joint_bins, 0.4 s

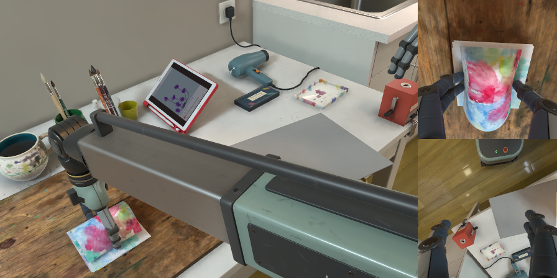R joints 3 103 133 0 -103 -88, 589 -194 279, 0 0 -100, 9 100 0, 126, tips 0 -75 146, 12 74 147, -12 74 147. L joints 32 80 269 0 -80 -11, 626 531 34, 0 0 -100, -93 -36 0, 84, tips 0 53 146, 12 -48 146, -12 -48 146. Torso joints 641. Camera 47 434 645, 77 -20 -60, -30 -95 -7

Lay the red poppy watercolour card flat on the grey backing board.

128 128 128 128 128 128 255 128 128 128 128 128 128 128 128 128 121 136 118 128 120 134 166 128 128 128 128 128 128 128 128 128 128
